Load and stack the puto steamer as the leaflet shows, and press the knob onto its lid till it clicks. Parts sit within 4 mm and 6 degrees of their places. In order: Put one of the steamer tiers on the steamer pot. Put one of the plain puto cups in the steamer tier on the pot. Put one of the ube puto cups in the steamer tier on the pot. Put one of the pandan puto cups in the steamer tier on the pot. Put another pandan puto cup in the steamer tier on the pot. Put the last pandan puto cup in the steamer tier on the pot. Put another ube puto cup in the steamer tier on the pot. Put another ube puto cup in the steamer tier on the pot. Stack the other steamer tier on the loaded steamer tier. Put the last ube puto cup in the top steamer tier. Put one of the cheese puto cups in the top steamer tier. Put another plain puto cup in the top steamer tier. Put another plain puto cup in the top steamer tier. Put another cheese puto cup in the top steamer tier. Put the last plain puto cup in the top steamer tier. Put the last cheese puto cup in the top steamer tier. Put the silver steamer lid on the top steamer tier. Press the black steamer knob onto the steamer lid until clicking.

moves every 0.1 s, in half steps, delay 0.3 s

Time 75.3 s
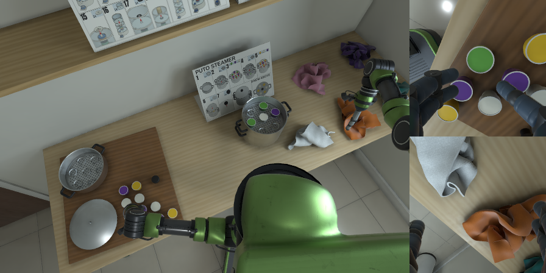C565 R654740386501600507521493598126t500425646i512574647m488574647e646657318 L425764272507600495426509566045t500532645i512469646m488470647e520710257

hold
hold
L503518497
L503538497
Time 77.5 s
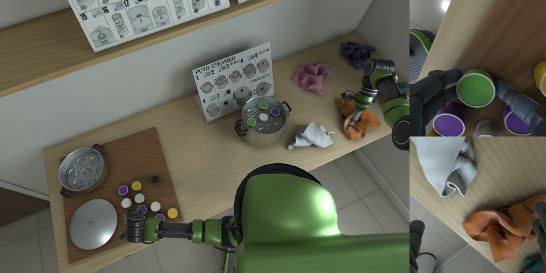C565 R654740386501600507521493598126t500425646i512574647m488574647e646657318 L423776270507600494424509564036t500526645i512474646m488474646e518710257

L523392513500502500500
L547392531501506498500t500490497i500507498m500509498
L576406552501512498500t500489497i500508497m500511497
L597428568500518497500i500509497m500512497
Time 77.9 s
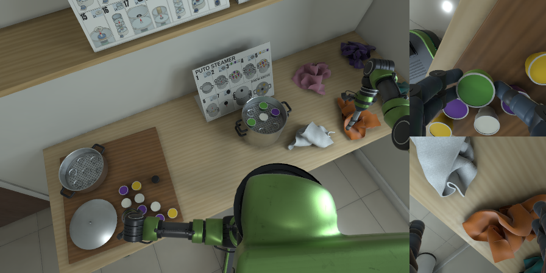C565 R654740386501600507521493598126t500425646i512574647m488574647e646657318 L423766270506600494424508564034t500525645i512474647m488474646e519710257

L611450576498524499500
L617466581498528499500
L620474584501532498500
L620478584501536498500
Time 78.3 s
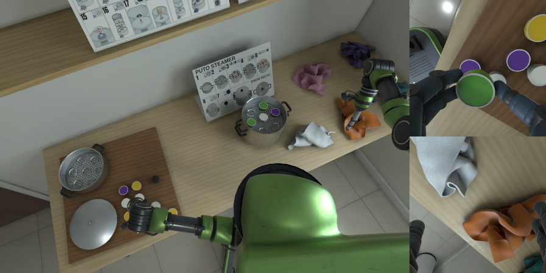C565 R654740386501600507521493598126t500425646i512574647m488574647e646657318 L435752278506600494428509569034t500525645i512474646m488474646e526711257

L620480584501538498500
L620482584501542498500
L619482585501544498500
L620482587501548498500
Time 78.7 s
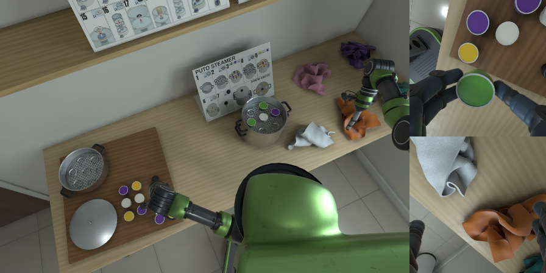C565 R654740387501600507521493598126t500425646i512574647m488574647e646657318 L453748292505600492442509581034t500525645i512475646m488474646e538710253

L619484585501550498500
L619484585501552498500
L620484584501552496500
L619482585500552497500
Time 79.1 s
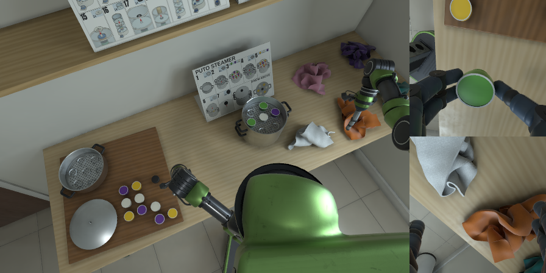C565 R654740386501600507521493598126t500425646i512574647m488574647e646657318 L472745306502600491463510592034t500525645i512475646m488474646e543708244

L619482585500550497500
L619482585501550498500
L620482587503546497500
L620482587501544498500
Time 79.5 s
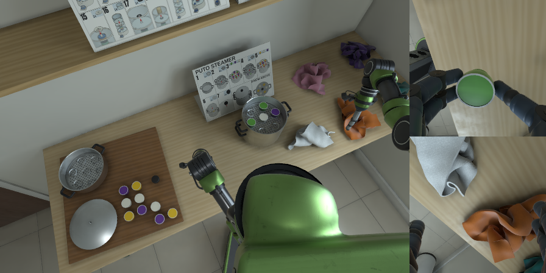C565 R654740386501600507521493598126t500425646i512574647m488574647e646657318 L491742320500599489490511599034t500525645i512475646m488474646e539708238

L622482588500542497500
L622484588500538497500
L622486588500534497500
L622488588501532498500
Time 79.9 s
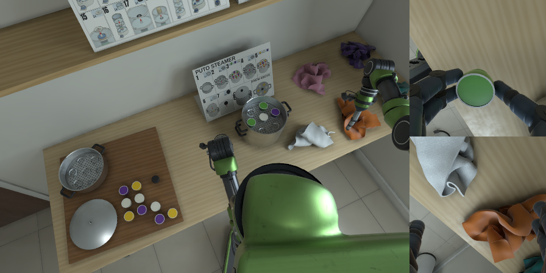C565 R654740387501600507521493598126t500425646i512574647m488574647e646657318 L509739333497599490515511598034t500525645i512475646m488474646e530709241

L622488588501528498500
L625490588501526498500
L625492588501524498500
L625496588501522498500
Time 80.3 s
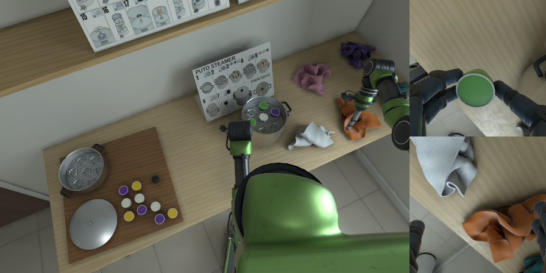C565 R654740387501600507521493598126t500425646i512574647m488574647e646657318 L528737347495599490534511593034t500525645i512475646m488474646e526711254

L622496588501520498500
L622498588501518498500
L619498585501516498500
L614500582501514498500
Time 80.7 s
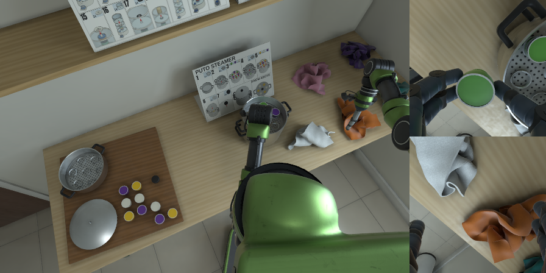C565 R654740387501600507521493598126t500425646i512574647m488574647e646657318 L548737362494599490546512588034t500525645i512475646m488474646e528710269

L601506573501510498500
L581514556501508498500
L555518537
L529512519
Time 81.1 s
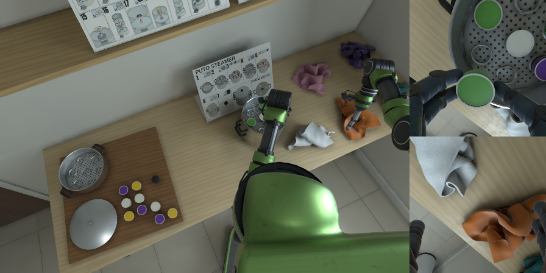C565 R654740387501600507521493598126t500425646i512574647m488574647e645658318 L566737375493599490553512584034t500525645i512475646m488474646e534706285

L512504507501502498500
hold
hold
hold
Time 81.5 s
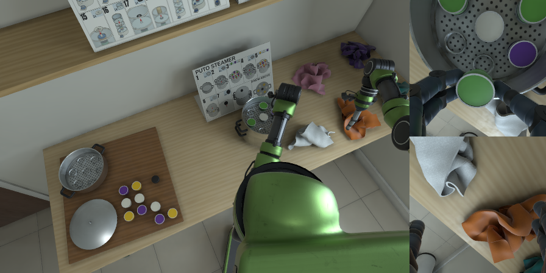C565 R654740387501600507521493598126t500425646i512574647m488574647e645658318 L575739382493599491556512582034t500525645i512475646m488474646e539702293

L499520502
L499542502
L499570502
L498582499
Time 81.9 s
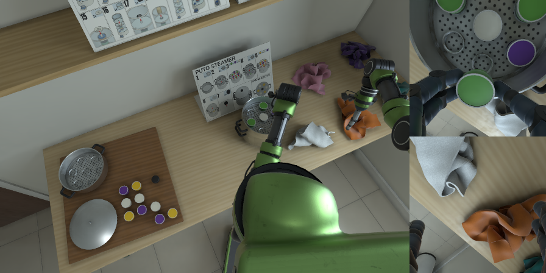C565 R654740387501600507521493598126t500425646i512574647m488574647e646658318 L575739382494599491556511582034t500525645i512475646m488474646e539702293

L498578499
L500562497
L500538497
L500518497
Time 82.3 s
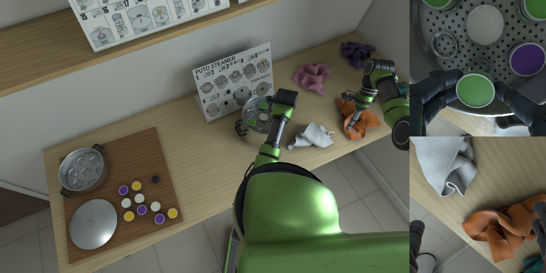C565 R654740387501600507521493598126t500425646i512574647m488574647e646658318 L575750383494599491556511582034t500525645i512475646m488474646e539703293

hold
hold
hold
Lt500495499i500505499m500506499
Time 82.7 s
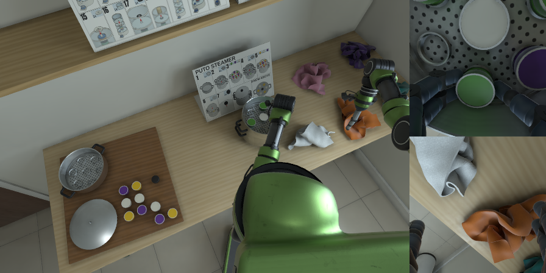C565 R654740387501600507521493598126t500425646i512574647m488574647e646658318 L575757382494599491556511582034t500525645i512474646m488474646e539703292

Lt500499500i500500501m500501500
Lt500502500i500498500m500498500
Lt500503500i500497500m500497500
Lt500503500i500497500m500497500
Li500498500
Lt500502500m500498500
Lt500502500i500499500
L498486499i500499500
L498466499t500502501i500499500
L492438494500498500500
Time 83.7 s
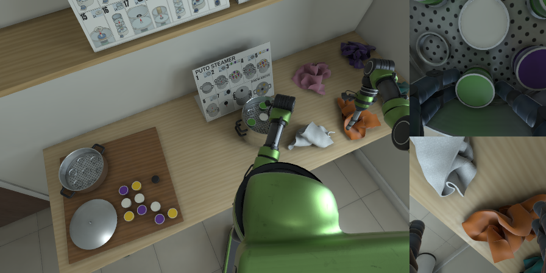C565 R654740387501600507521493598126t500425646i512574647m488574647e646658318 L575757382494599491556511582042t500529645i512471646m488470647e539703292

L482412485
L458408466
L428424443
L402452421
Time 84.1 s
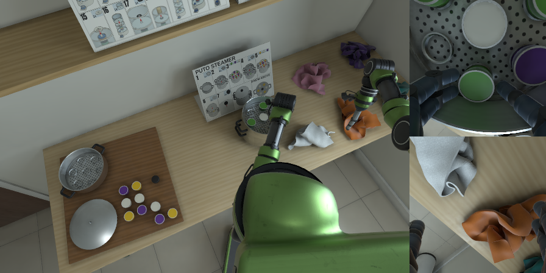C565 R654740387501600507521493598126t500425646i512574647m488574647e646658318 L575753382494599491556511582045t500532646i512470646m488469647e539703292

L386476408500502500500
L379492405500504500500
L377502404499506502500
L379506405
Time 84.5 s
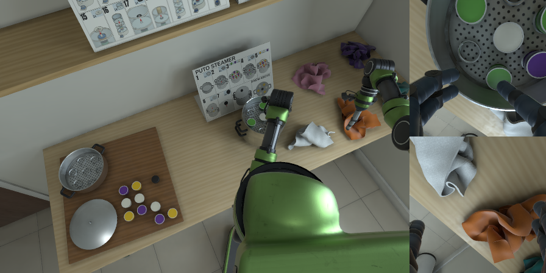C565 R654740387501600507521493598126t500425646i512574647m488574647e646658318 L566740376494599491555510583046t500532646i512470646m488469647e535706286

L382510405497504500500
L382512405
L380516403500502500500
L379518405500500500500
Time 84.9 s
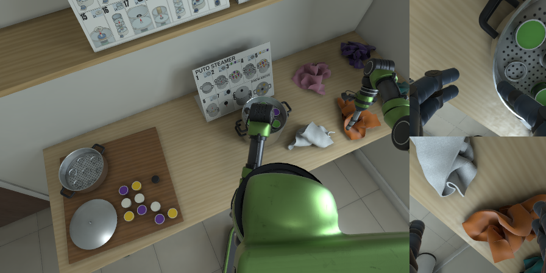C565 R654740387501600507521493598126t500425646i512574647m488574647e646658318 L547739361494599492558510581046t500532646i512470646m488469647e528710270

L380520406500498500500
L380522406500494500500
L383522406499490502500
L382524405499486502500
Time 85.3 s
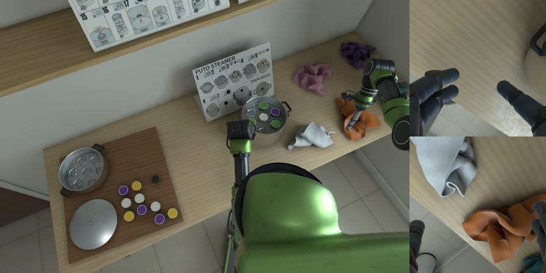C565 R654740387501600507521493598126t500425646i512574647m488574647e646657318 L528742346495600492558510581046t500532646i512470646m488469647e526710253

L382524405499482502500
L380524406499480502500
L380524406500478503500
L380524406500476503500
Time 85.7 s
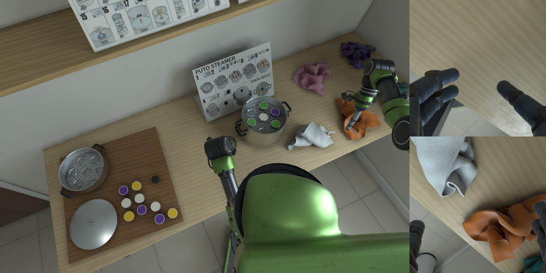C565 R654740387501600507521493598126t500425646i512574647m488574647e646657318 L509745331496600492555509583046t500532646i512470646m488469647e531709242

L380524406500474503500
L380524406499474502500
L379524405499476502500
L379524405499478502500
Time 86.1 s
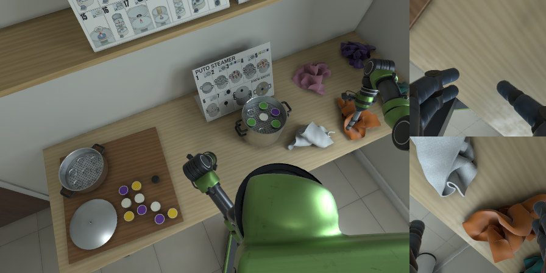C565 R654740386501600507521493598126t500425646i512574647m488574647e646657318 L490749316497600492545509589046t500532646i512470646m488469647e540708241

L379526405499478502500
L379526405499480502500
L379530405499482502500
L382534407499484502500
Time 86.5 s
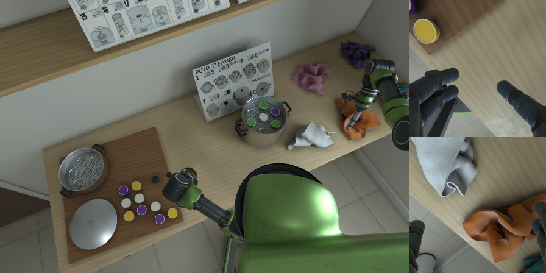C565 R654740387501600507521493598126t500425646i512574647m488574647e646657318 L471753302498600492533508594046t500532646i512470646m488469647e542709248

L388542413499486502500
L405548427499488502500
L429552444
L455544463
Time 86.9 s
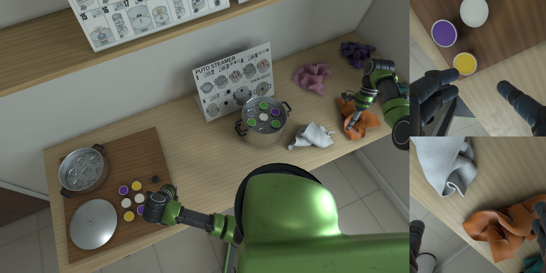C565 R654740387501600507521493598126t500425646i512574647m488574647e646657318 L452758287499600492523508597046t500532646i512470646m488469647e533710255

L478528479499498502500
hold
hold
hold
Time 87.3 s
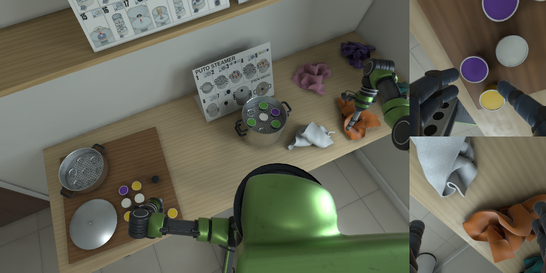C565 R654740386501600507521493598126t500425646i512574647m488574647e646657318 L440766277499600492518508598046t500532646i512470646m488469647e523711257

hold
L501520498
L501540498
L501552498
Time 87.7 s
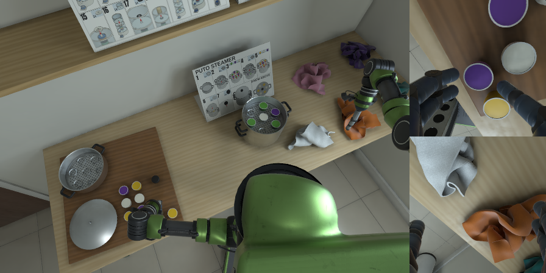C565 R654740387501600507521493598126t500425646i512574647m488574647e646657318 L438768276498600492517508598046t500532646i512470646m488469647e522710257

L501548498
L501532498
L501518498
hold
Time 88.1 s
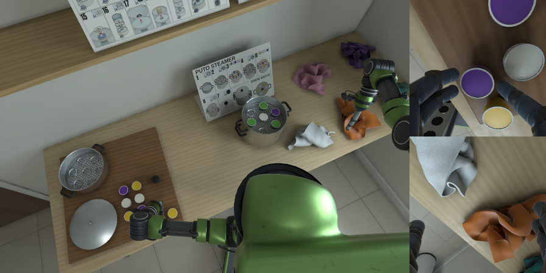C565 R654740386501600507521493598126t500425646i512574647m488574647e646657318 L438773276499600492517509598046t500532646i512470646m488469647e522710257

hold
hold
Lt500495500i500504500m500504500
Li500505500m500505500
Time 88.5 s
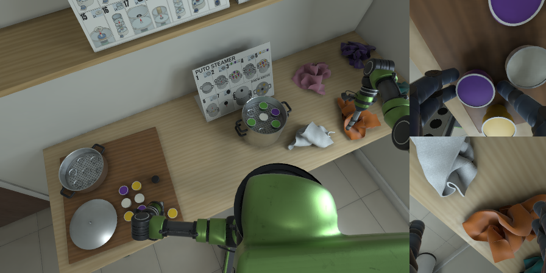C565 R654740386501600507521493598126t500425646i512574647m488574647e646657318 L439777276498600492517509598046t500532646i512470646m488469647e522710257

Lt500494500m500505500
Lt500498500i500501500m500501500
Lt500494498i500503499m500504499
Lt500489497i500507498m500508498
L500494497t500487496i500510498m500510497
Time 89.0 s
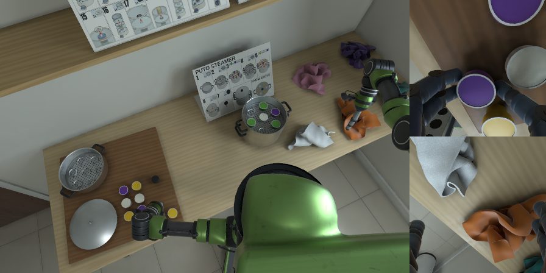C565 R654740386501600507521493598126t500425646i512574647m488574647e646657318 L439777276498600492517509598037t500527646i512474646m488473647e522710257

L500478497
L501454498i500511497m500511497
L511426509500502500500i500510498
L523406522498504499500t500490497
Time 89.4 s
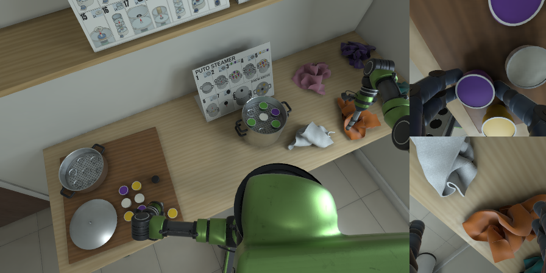C565 R654740386501600507521493598126t500425646i512574647m488574647e646657318 L439776276498600492517509598034t500525645i512474646m488474646e522710257

L544404547498506499500i500509498m500510498
L563412568498508499500
L579432586500510500500m500509498
L589448597500510500500t500491498i500508498
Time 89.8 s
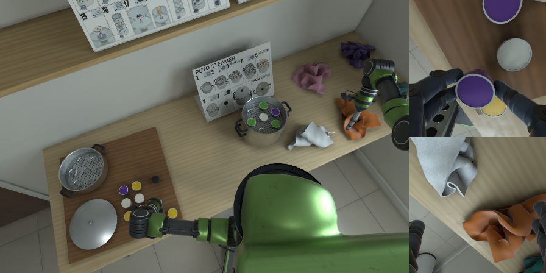C565 R654740386501600507521493598126t500425646i512574647m488574647e646657318 L440765278498600491518509598033t500525645i512475646m488474646e523711257

L595460602500510500500
L595468605500512500500
L597470606501512498500t500492498m500508498
L597472606501514498500i500507498
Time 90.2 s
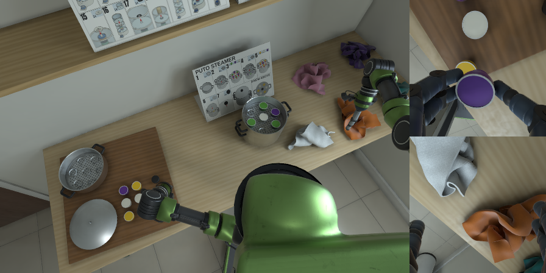C565 R654740387501600507521493598126t500425646i512574647m488574647e646657318 L452754292497599490523510597034t500525645i512475646m488474646e530710256

L597472606501514498500
L597474606503514500500
L597474606503516500500
L597474606503516500500
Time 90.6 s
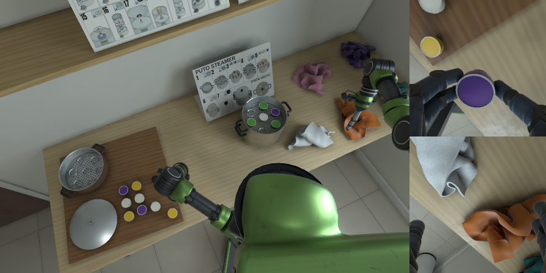C565 R654740387501600507521493598126t500425646i512574647m488574647e646657318 L467750309497599490530511595034t500525645i512475646m488474646e534710252

L595472607501516498500
L595472607501516498500
L597474609501516498500
L597474609501516498500
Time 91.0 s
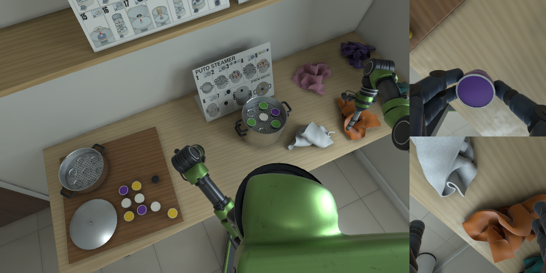C565 R654740387501600507521493598126t500425646i512574647m488574647e646657318 L482746326495599490538511592034t500525645i512475646m488474646e532710250

L597474609501516498500
L597474609501514498500
L597476609501514498500
L598478607501514498500
